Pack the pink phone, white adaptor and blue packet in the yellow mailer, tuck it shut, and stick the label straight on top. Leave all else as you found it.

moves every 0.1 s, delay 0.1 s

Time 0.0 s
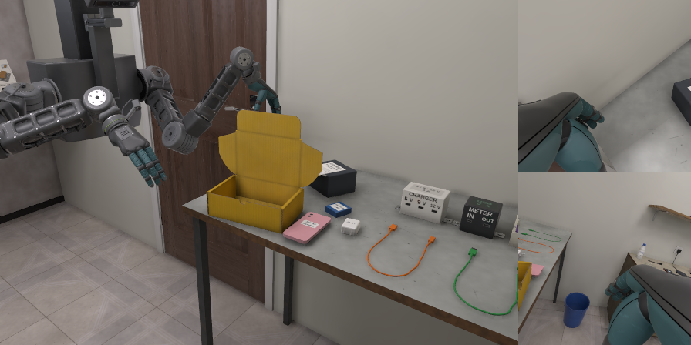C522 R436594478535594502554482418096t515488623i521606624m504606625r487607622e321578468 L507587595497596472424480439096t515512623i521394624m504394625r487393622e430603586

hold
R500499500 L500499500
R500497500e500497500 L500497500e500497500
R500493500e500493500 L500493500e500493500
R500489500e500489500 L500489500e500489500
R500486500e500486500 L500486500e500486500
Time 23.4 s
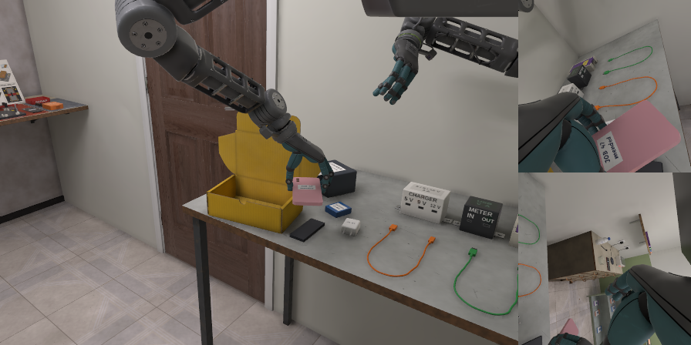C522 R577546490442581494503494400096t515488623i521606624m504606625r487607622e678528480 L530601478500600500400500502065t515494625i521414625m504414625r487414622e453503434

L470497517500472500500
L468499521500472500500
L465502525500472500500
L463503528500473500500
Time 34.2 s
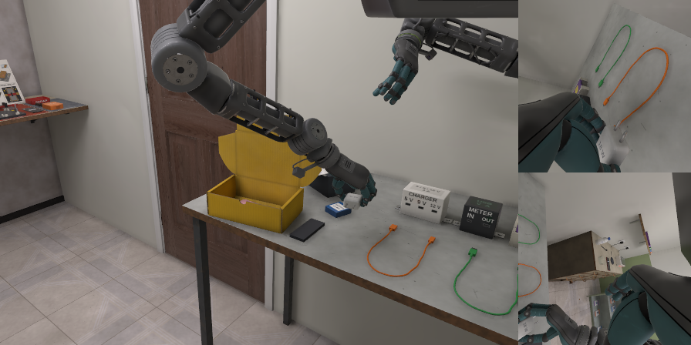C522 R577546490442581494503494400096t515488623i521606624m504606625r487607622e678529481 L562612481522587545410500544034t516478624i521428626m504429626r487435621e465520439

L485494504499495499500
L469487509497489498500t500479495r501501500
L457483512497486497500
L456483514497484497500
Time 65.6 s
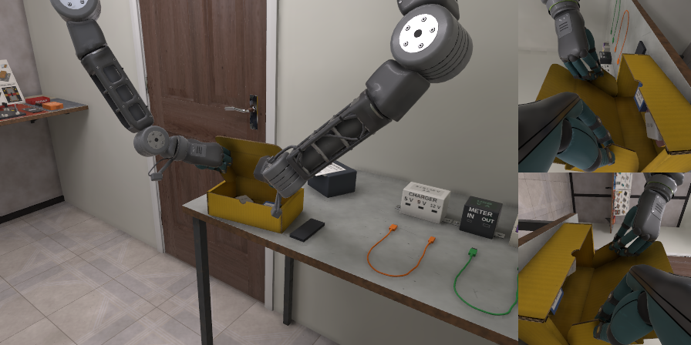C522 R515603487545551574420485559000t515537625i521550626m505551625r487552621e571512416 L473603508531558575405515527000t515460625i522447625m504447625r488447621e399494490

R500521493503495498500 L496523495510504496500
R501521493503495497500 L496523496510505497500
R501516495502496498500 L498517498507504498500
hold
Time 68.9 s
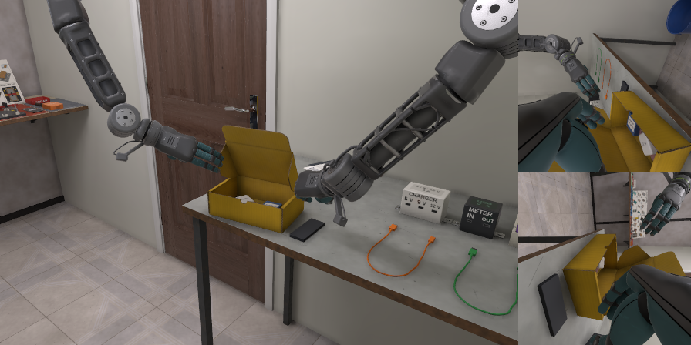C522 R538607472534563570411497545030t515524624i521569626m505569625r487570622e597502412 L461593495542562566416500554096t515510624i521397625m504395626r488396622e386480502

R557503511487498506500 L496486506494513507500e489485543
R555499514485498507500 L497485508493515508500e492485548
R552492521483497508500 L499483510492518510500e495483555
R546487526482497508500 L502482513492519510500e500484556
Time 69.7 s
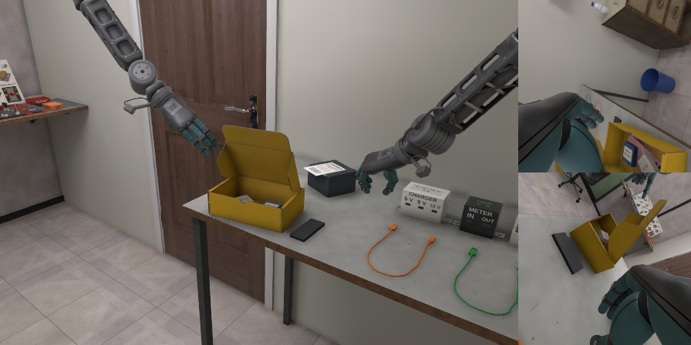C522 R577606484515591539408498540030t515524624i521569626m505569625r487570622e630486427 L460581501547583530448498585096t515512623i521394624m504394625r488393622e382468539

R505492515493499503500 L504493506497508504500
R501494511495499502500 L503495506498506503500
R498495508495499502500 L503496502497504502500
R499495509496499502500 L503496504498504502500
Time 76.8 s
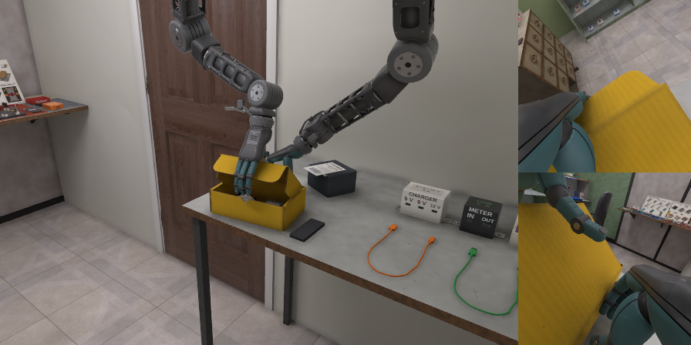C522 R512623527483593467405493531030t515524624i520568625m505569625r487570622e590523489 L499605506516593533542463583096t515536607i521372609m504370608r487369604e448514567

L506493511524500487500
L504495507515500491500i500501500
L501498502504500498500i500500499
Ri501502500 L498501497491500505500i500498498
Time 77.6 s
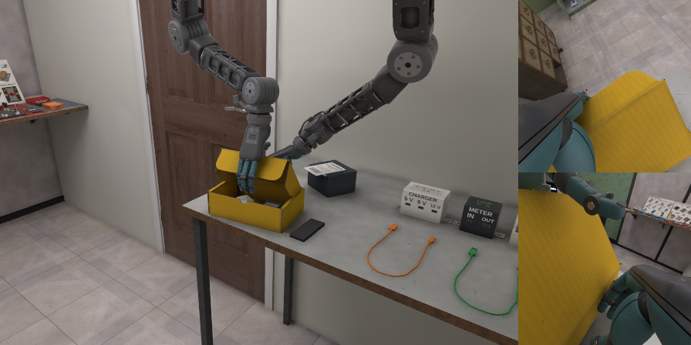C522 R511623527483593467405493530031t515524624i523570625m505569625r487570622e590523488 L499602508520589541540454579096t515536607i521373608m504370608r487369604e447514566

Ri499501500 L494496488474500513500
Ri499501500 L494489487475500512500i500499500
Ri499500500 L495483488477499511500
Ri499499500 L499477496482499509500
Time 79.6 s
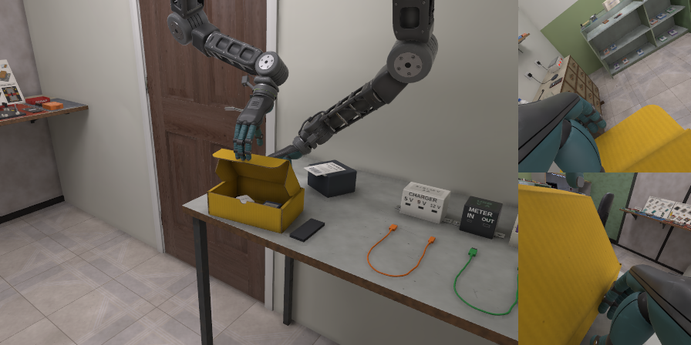C522 R511623526483593467405493530030t515524624i521569625m505569625r487570622e590523488 L495584498500600500545500589096t515516621i521405625m504403625r488402622e446508574

L499493499t500490502m500503500r500504500e503497503
L501496500499500501500t500488501
L502501503496500502500t500496501m500502500r500503500
L502504504494500503500t500492501i500505500m500504500
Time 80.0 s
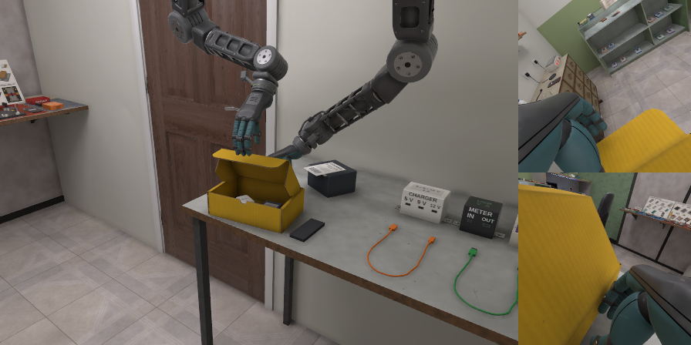C522 R511623526483593467405493530030t515524624i521569625m505569625r487570622e590523488 L494581497501600502546498589075t515500625i521410625m504410625r488409622e446507575

L502506505493500504500t500497500i500501500m500501500
L503506505493500504500t500499499i500499500
L503506505493500504500t500500499
L503506505493500503500i500501500
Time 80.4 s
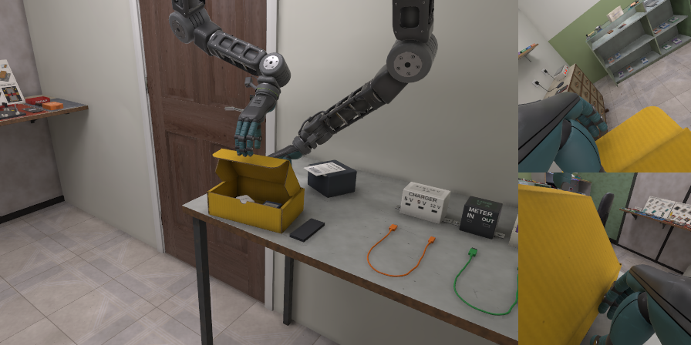C522 R511623526483593467405493530030t515524624i521569625m505569625r487570622e590523488 L495583499496600492545509589071t515497625i521411625m504411625r488410622e447507575

L502507505493500503500t500493501i500505500m500502500
L501508503t500499500i500499500m500499500
L499512498504500498500
L496515492512500494500i500497500
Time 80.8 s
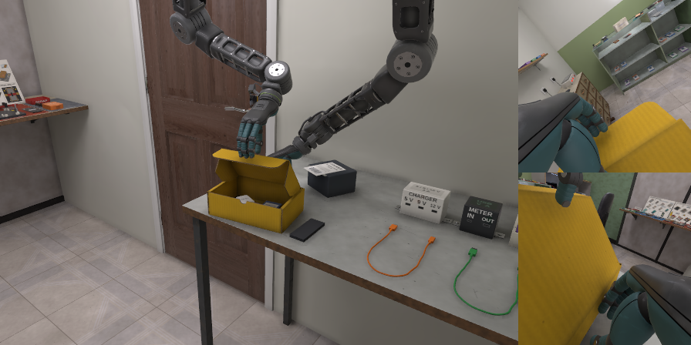C522 R511623526483593467405493530030t515524624i521569625m505569625r487570622e590523488 L496586500493599485545517588067t515494625i521412626m504412625r488410622e448507575

L494517488516500492500
L494518489517500491500
L494519489519500490500
L495519491520500490500m499501500
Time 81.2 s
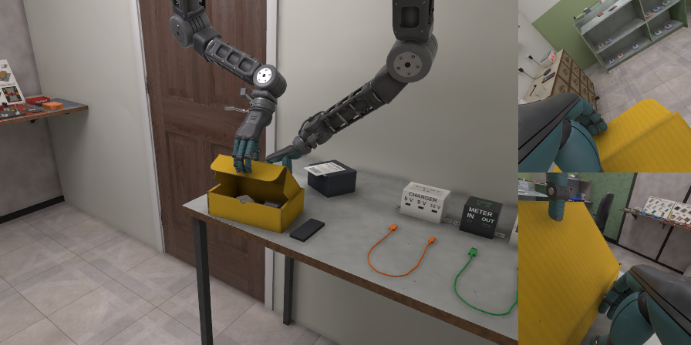C522 R511623526483593467405493530030t515524624i521569625m505569625r487570622e590523488 L494594497504600508546492589070t515496624i521411626m504410625r488410622e448510572

L497519494518500490500
L500518499515500491500
L504515508506500496500
L508512515497500502500m500501501
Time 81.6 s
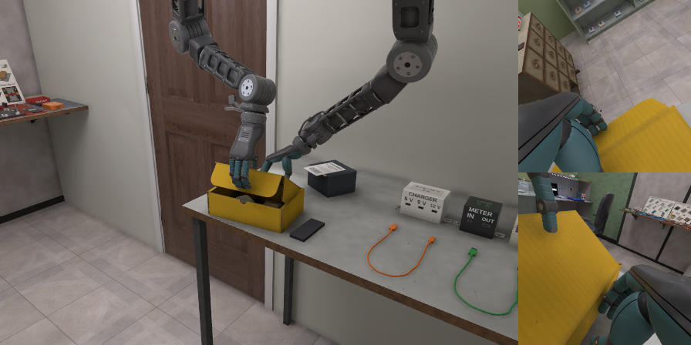C522 R511623526483593467405493530030t515524624i521569625m505569625r487570622e590523488 L493601495516594531543466584070t515496624i521411626m504410625r488410622e448515565

L511511520490500506500
L510510518487500507500
L507507512491500504500m500502500
Li500502500m500503500
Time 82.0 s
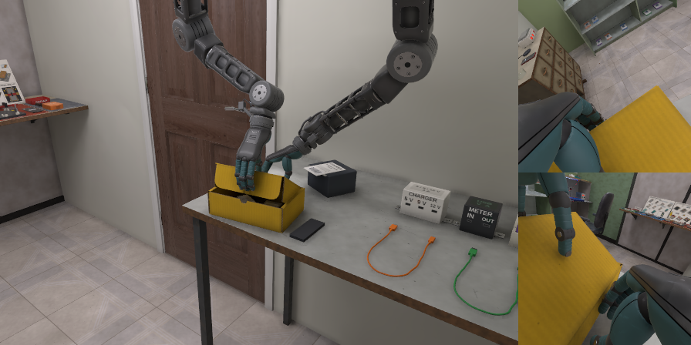C522 R511623527483593467405493530030t515524624i521569625m505569625r487570622e590523488 L496605501508598517545481587072t515496624i521409625m504409626r488410622e450513568

Li500503500
Lm501503500
L501502502
L500506501504500498500i500503500m501504500
L499511498505500497500
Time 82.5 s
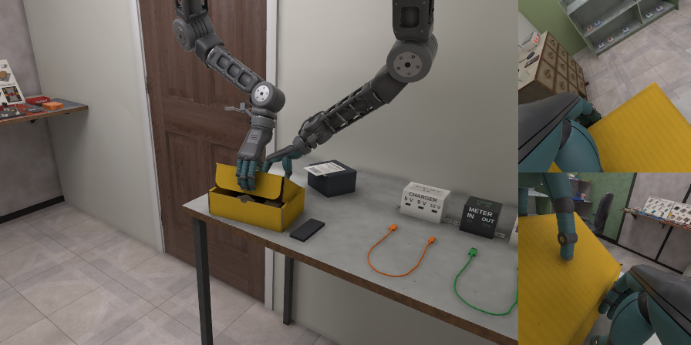C522 R511623527483593467405493530030t515524624i521569625m505569625r487570622e590523488 L496606501508598516545482588071t515496624i521410625m504410625r488410622e451513569

L498512495501500499500m500503500
L497510494495500503500
Ri501501500 L496509494488500507500
L496510494483500509500t500496500
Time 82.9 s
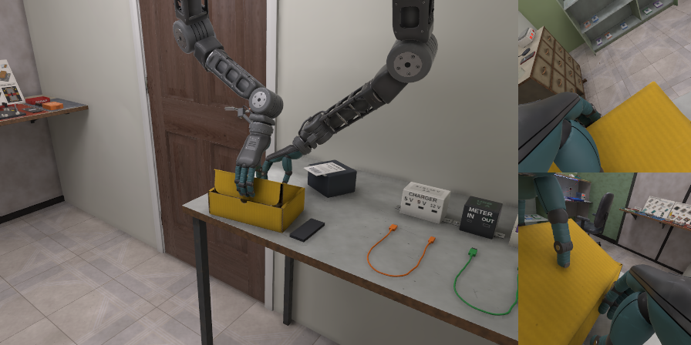C522 R511623527483593467405493530030t515524624i521569625m505569625r487570622e590523488 L495610499509598517545481587073t515499624i521411625m504411626r488410622e451514567

L498510495483500509500t501495501i500500501m500500499
L499509496485500507500t501494501i500499500m500498500
L499506497490500505500t501493501i500499500
Ri499500500 Lt501492501
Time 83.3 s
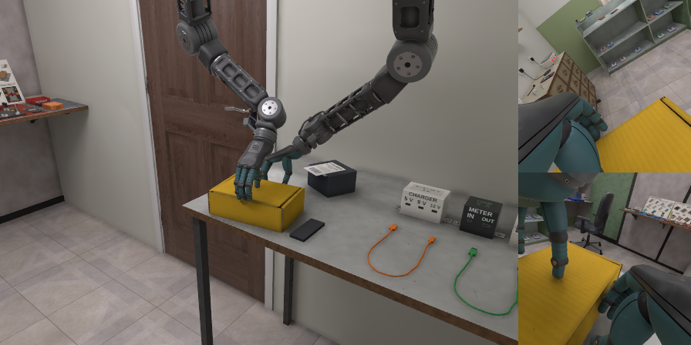C522 R511623526483593467405493530030t515524624i522570625m505569625r487570622e590523488 L494613497498600496546505589073t515500624i521412626m504412625r488410622e454515565

hold
Lt500491501
R500499501t500497500i500503500m499503500r500503500 L499501499t500494501i500496500m500496500r500496500
R502497504 L500492500t500495501
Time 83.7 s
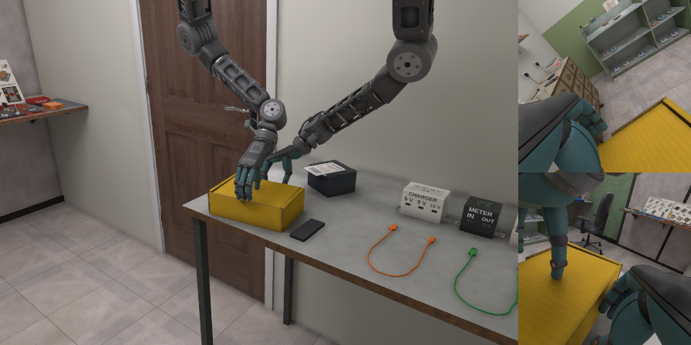C522 R511623527483593467405493530030t515524624i521570625m505569625r487570622e590523488 L494613497496600494546507589073t515499624i521411625m504411625r488410622e454516565

R504493508i500502500 L500483502e498493511
R505486510m500501500 L502476504t500502500
R506480510 L502476505t500504499i500499500
R505475508 L503476503t500504499
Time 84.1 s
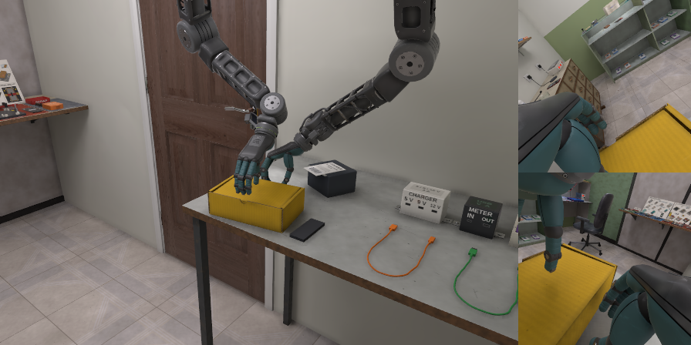C522 R513620529483593467405493530036t515521624i521572625m504572625r487573622e592522490 L494608498496600493546508589073t515495625i521407625m504407625r488406622e453513569

R504472507 L503476504
R504470507 L502476504t500502500
R503473507 L501479503t500501500
R502483504 L501487502
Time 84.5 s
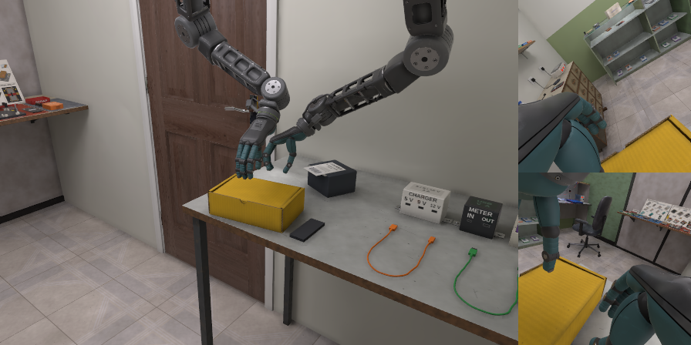C522 R514608532483593467405493530036t515521624i521572625m504573625r487573622e600519491 L495597499496600492546509589077t515499624i521407626m504407625r488406622e451510573

R500494501
hold
hold
hold
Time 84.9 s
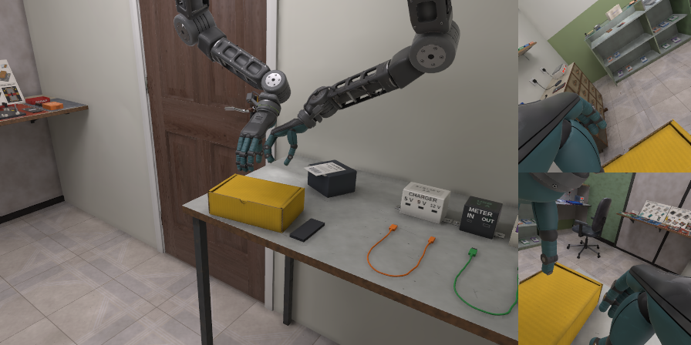C522 R515604533483593467405493530036t515521624i521572625m504573625r487573622e603517491 L496594500496600492546509589078t515500624i521407626m504407625r488406622e451509574

hold
L500500499
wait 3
Li500499500
Lt500503500i501496500m500497500r500508500
Lt500508500i502494500m501493500r500530490
Lt500511499i502493500m502489500r501548468
Lt500509499i502492499m502490500r502541449
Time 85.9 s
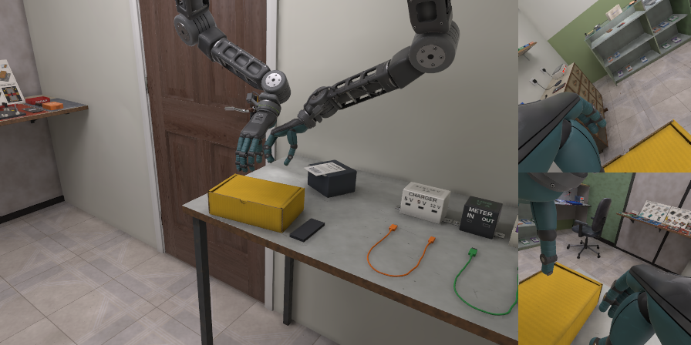C522 R515604533483593467405493530036t515521624i521572625m504573625r487573622e603518491 L496594500496600492546509589085t515504624i522403626m504404626r488420620e451509574

Lr502520462
hold
Lr501501493
Lt500496501i500501500m500501499r500500495
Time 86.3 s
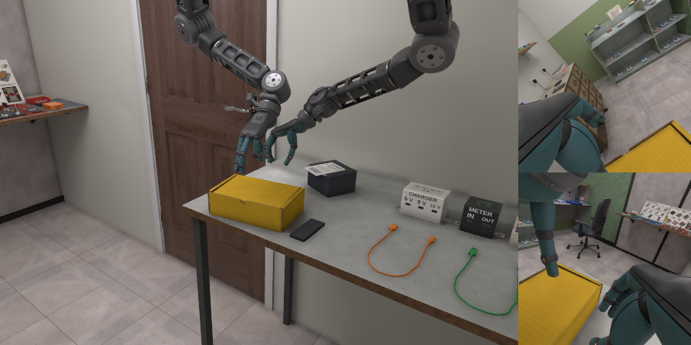C522 R515604533483593467405493530036t515521624i521572625m504573625r487573622e603518491 L496594500496600492546509589096t515512623i524395624m506394626r490460571e451509574

R505500496 L502501500500494498500t500484502i500512501m500512500
R513500490 L505501501499485495500i500514501
R519500485 L508500502498479492500i500512500m500512500
R521500484 L510499503498475491500i500511500m500512500
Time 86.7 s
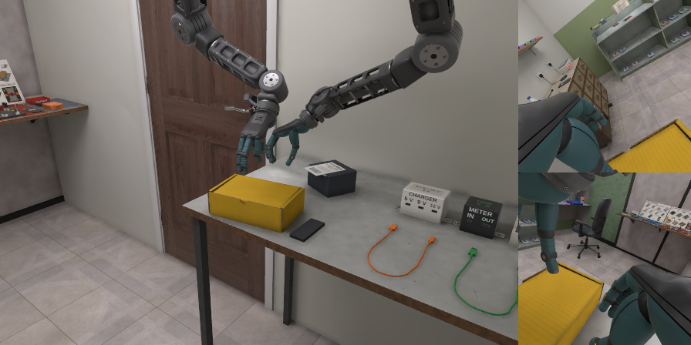C522 R517604532483593467405493530036t515521624i521572625m504573625r487573622e605517489 L497594500499600491537508593081t515501624i524406626m506404625r490460567e447508574

R522500483 L510499503498474492500i500511500m500512500
R521500482 L509499503497473492500t500499498i500512500m500512500
R521499483 L510499504496473492500t500493499i500512500m500512500
R521499484e517491488 L510499506495473493500t500490500i500505500m500510500
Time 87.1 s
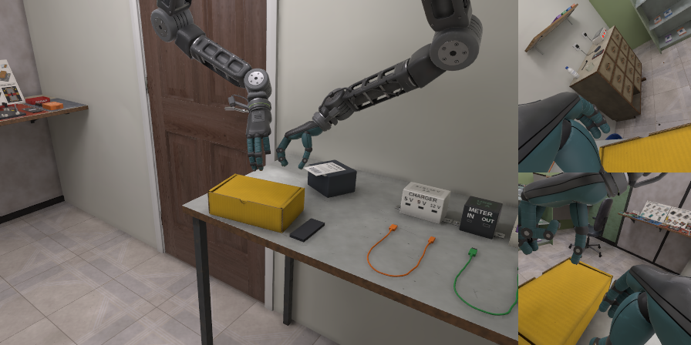C522 R526604525483593467405493530036t515521624i521572625m504573625r487573622e612515483 L501594501515599491502509600061t515495625i524420626m506418625r490460567e432506571

R522500484 L511498507495474493500t500489500i500505500m500505500
R522500485 L511498507495474493500t500489500m500503500
R520500483 L511498507494474493500t500499500i500503500m500502500r500500499
R520500484 L511499509493473493500t500494499i499505499m500505499r500499498
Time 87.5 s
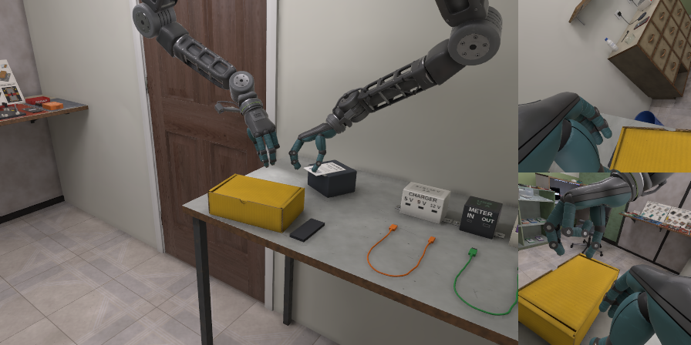C522 R534604519483593467405493530036t515521624i521572625m504573625r487573622e619511477 L506593504526596492470516594042t515484625i524427626m506427625r490460567e421503567

R521500485 L512499511493473493500t500498500i500501500m500501500r500500499
R520500486 L512499511493474494500t501491499i500503499m500503499r500500499e500496505
R520501485 L512500513493474494500t500498500i500498500m500498500r500500501e513496517
R519501486 L512500515493474493500r500500501e513498513
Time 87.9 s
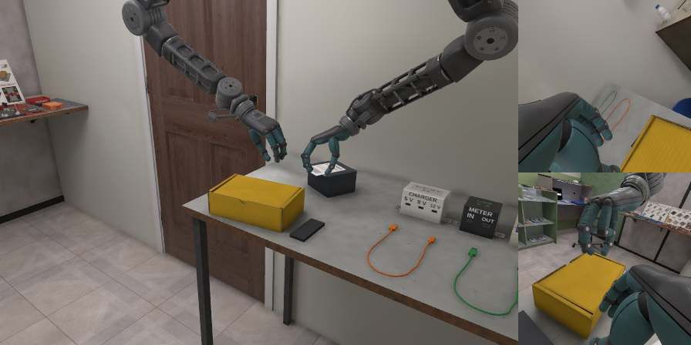C522 R544604512483593467405493530036t515521624i521572625m504573625r487573622e624508471 L511593508538592495436530570032t515478624i524431625m506431625r490460565e416502564

R515501488 L511501515493474493500e506504501
R510501492 L512501514493474493500
R506501496 L513503517493474493500
L514504519493474492500
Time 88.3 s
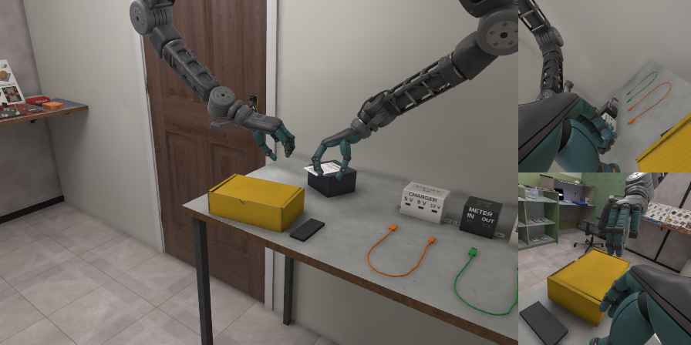C522 R550604507483593467405493530036t515521624i521572625m504573625r487573622e627505466 L517593515547588503418543538033t515477624i523429625m506429625r490460566e419503566

L515506520493474491500
L515507521494475491500
L516509523494475491500e514518482
L518511525495474490500e518520480
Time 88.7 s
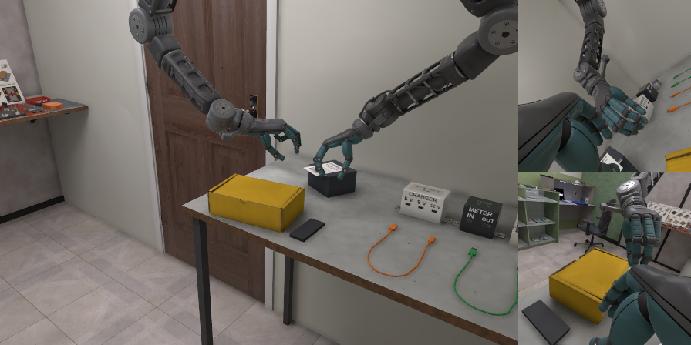C522 R551604507483593467405493530036t515521624i521572625m504573625r487573622e628505466 L522595522554583511416554506033t515477624i523429625m506429625r490460566e421509559

L519513525496476490500
L519514523497479491500
L514510518498485493500
hold
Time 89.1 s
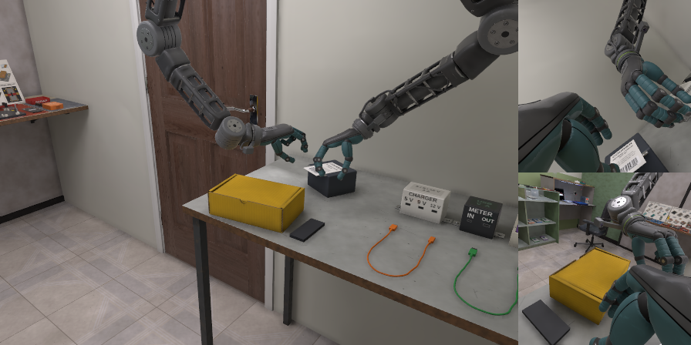C522 R551604507483593467405493530036t515521624i521572625m504573625r487573622e627505466 L530600535559576527430565471033t515477624i523429625m506429625r490460566e429517550

L500501502
hold
hold
L505507502
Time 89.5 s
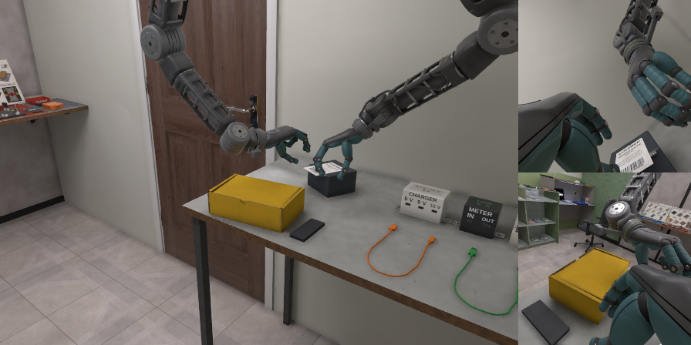C522 R551604507483593467405493530036t515521624i521572625m504573625r487573622e627505466 L532601537560574530434567466033t515477624i523429625m506429625r490460566e431519548

L512517506
L519523509
L520524510
L516521508
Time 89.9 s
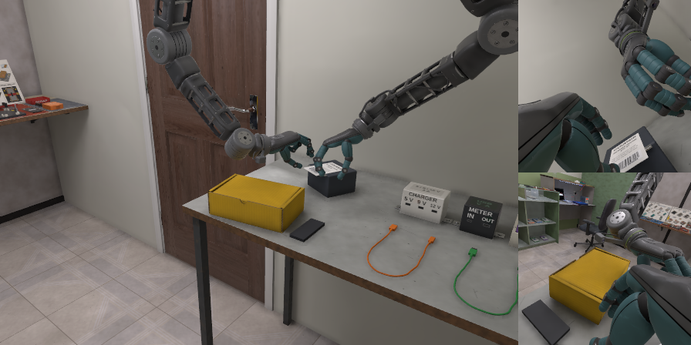C522 R551604507483593467405493530036t515521624i521572625m504573625r487573622e627505466 L536607539560574530434567467033t515477624i523429625m506429625r490460566e438522547

L511515506
L508510504
L508509504e514502500
L506507503
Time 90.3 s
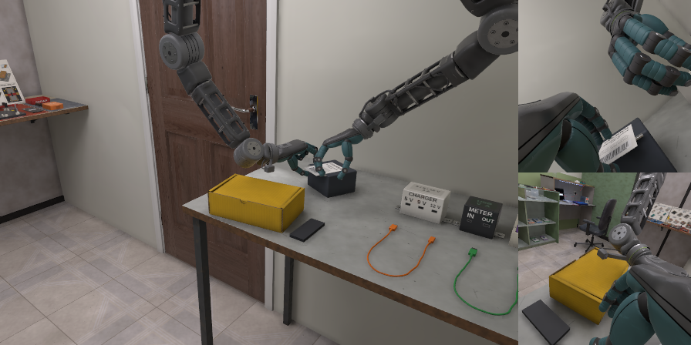C522 R551604507483593467405493530036t515521624i521572625m504573625r487573622e627505466 L541613542560574530434567467033t515477624i523429625m506429625r490460566e446524544

hold
hold
hold
Lt500499500
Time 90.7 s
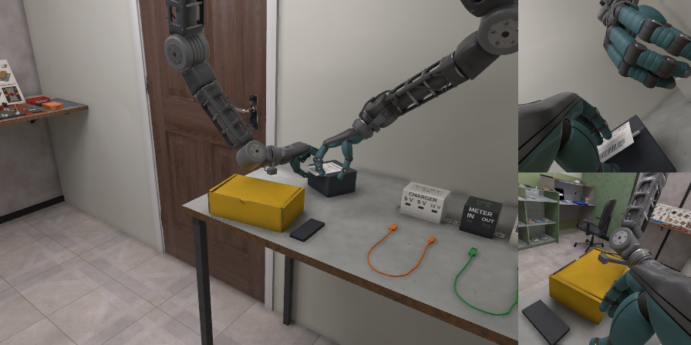C522 R551604507483593467405493530036t515521624i521572625m504573625r487573622e628505466 L543616543560574530434567466033t515477624i523429625m506429625r490460566e449525544

L500500500t500496500i500504500m500504500
hold
Lt500496500i500504500m500504500
Lt500496500i500504500m500504500
Li500504500m500504500
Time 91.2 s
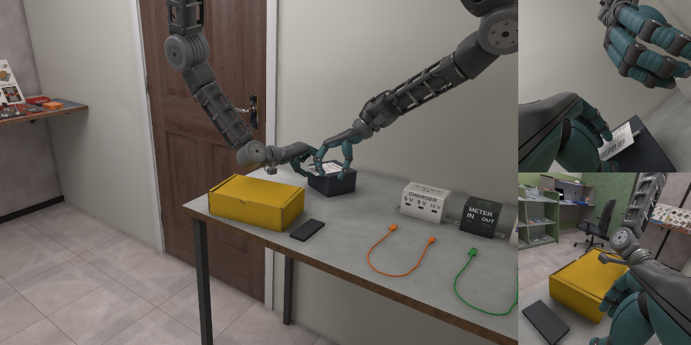C522 R551604507483593467405493530036t515521624i521572625m504573625r487573622e628505466 L543616543560574530434567466025t515473624i523433625m506433625r490460566e449525544

Lt500497500i500504500m500504500
Lt500497500i500504500m500504500
Lt500497500i500504500m500504500
Lt499496500i500504500m500504500
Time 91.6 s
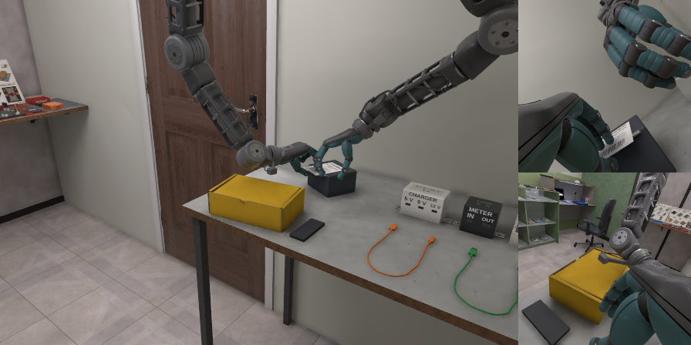C522 R551604507483593467405493530036t515521624i521572625m504573625r487573622e628505466 L543616543560574530434567466017t516470624i523438625m506437625r490460566e449525544

Lt499496500i500504500m500504500
Lt500496500i500504500m500505500
Lt500498500i500505500m500499500
Lt500497499i500501499m500502499
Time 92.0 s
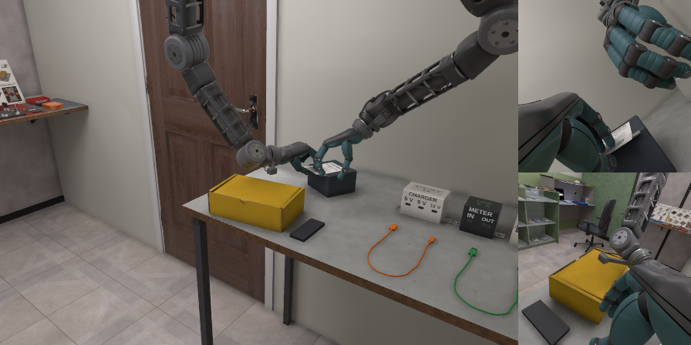C522 R551604507483593467405493530036t515521624i521572625m504573625r487573622e628505466 L543615543560574530434567466008t515466624i524443625m506442626r490460566e449525544

Lt501493498i499503499m500504498r500500498
L500499500t501492497i499503498r500500497
L500496500t501493498i499505498m500505498r500500497
L500492500t501494499i499506498m499506498r500500497
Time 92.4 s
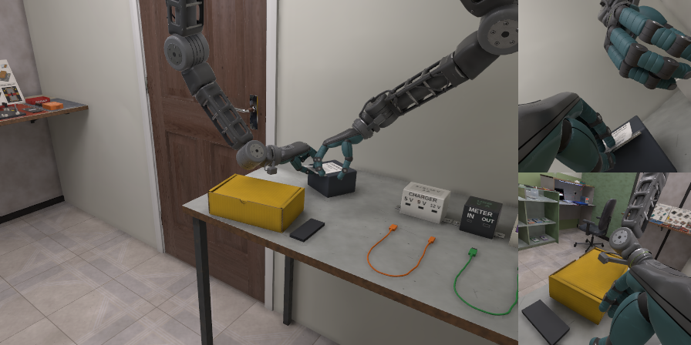C522 R551604507483593467405493530036t515521624i521572625m504573625r487573622e628505466 L543615543560574530434567467004t515462623i523443625m506442625r490460564e449525544

L500487499t500495499i499506498r500500497
L499484499t500494498
L499482499t501492497i499506498m500504498r500499498
L499482500t501492497m500505498r500499498
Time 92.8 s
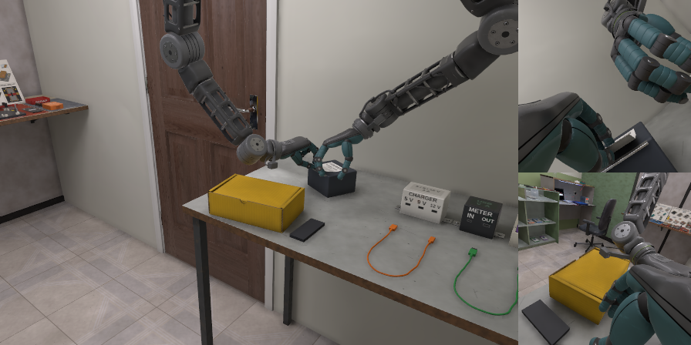C522 R551604507483593467405493530036t515521624i521572625m504573625r487573622e628505466 L544611543560574530434567467000t515459623i523446624m506446624r490460561e445524546

L500482500t501491497r500499498
L500482500t501490496i499506498m500505498r500499498
L500481500t501489496m500505498r500499498e490494509
L500480500r500499498
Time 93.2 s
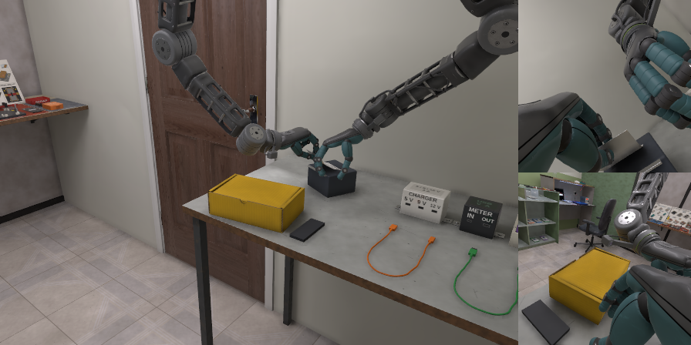C522 R551604507483593467405493530036t515521624i521572625m504573625r487573622e628505466 L543603542560574530434567466000t515458623i523447624m506447624r490458558e439521549

L500478501i499506498m499506497
L500477500
L500478500
L501477500
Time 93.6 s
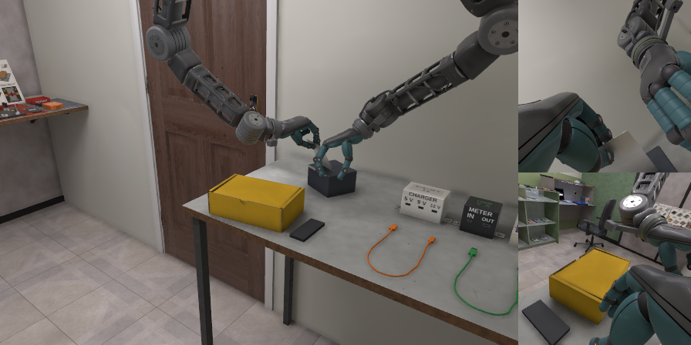C522 R551604507483593467405493530036t515521624i521572625m504573625r487573622e628505466 L543594543560574530434567467000t515459623i523448625m506447624r490457556e434519552

L500477500
L499483500
L500492500
hold
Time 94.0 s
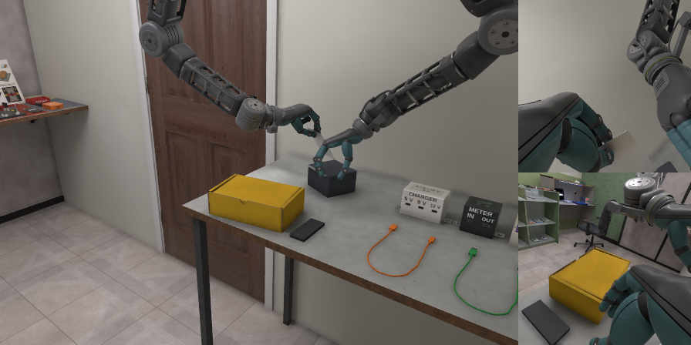C522 R551604507483593467405493530036t515521624i521572625m504573625r487573622e628505466 L543585543560574530434567467000t515459623i523448625m505447624r490457556e429516553

hold
L497499500500501500500
L482493500500504500500e486488511
L465486501500506500500e472476517
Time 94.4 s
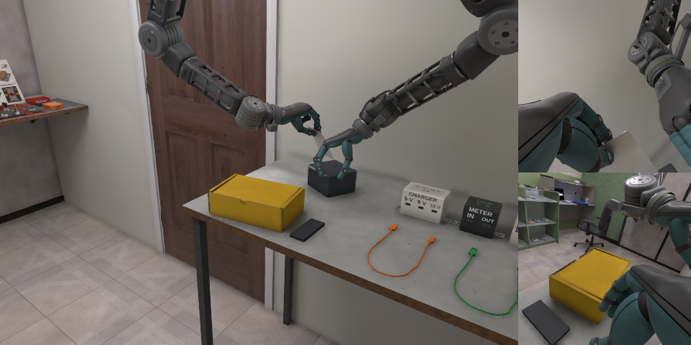C522 R551604507483593467405493530036t515521624i521572625m504573625r487573622e628505466 L543584542560574530434567467000t515459623i523448625m505447624r490457556e429516553

L453481502500508500500
L450478500500510500500
L450476500500511500500
L450475499500511500500
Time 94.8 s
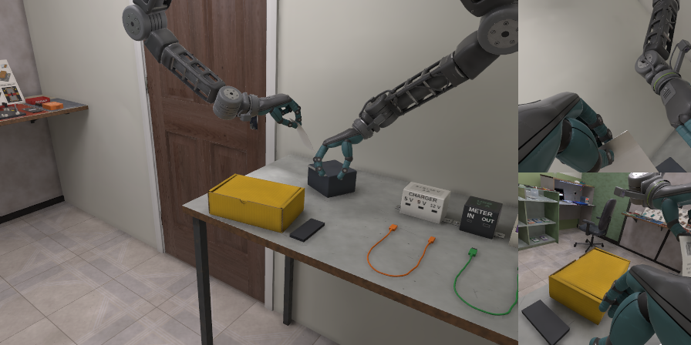C522 R551604507483593467405493530036t515521624i521572625m504573625r487573622e627505466 L526577542563574523430567475000t515459623i523448625m505447624r490457556e414503560

L450475498500512499500
L451475496500513499500
L451475494500514500500
L453476490499516500500
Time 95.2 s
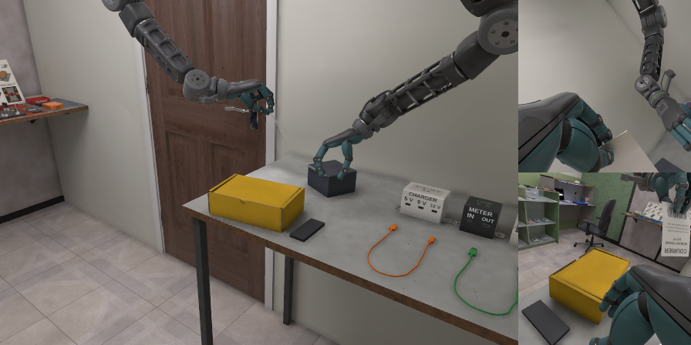C522 R551604507483593467405493530036t515521624i521572625m504573625r487573622e628505466 L505566541566574512427567487000t515459623i523448625m505447624r490457556e399483564

L457483483499520500500t500489496i498507497
L464493475500523499500
L481511467500523499500
L499528463500521500500e518527513
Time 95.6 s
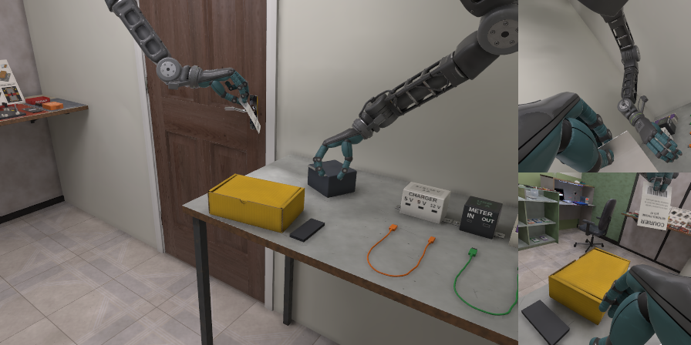C522 R551604507483593467405493530036t515521624i521572625m504573625r487573622e627505466 L487559533567574494426567507000t515459623i523448624m505447624r490457556e391467562

L514538464500517500500
L520541469500514500500
L522541471500511500500
L523540474500509500500
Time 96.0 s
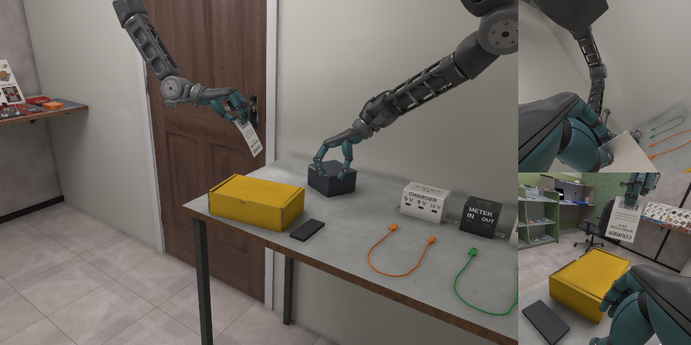C522 R551604507483593467405493530036t515521624i521572625m504573625r487573622e628505466 L489570520564574479430567524000t515459623i523448624m505447624r490457556e401481567

L522537477500507501500
L519532481500506501500
L512520489
L504507496
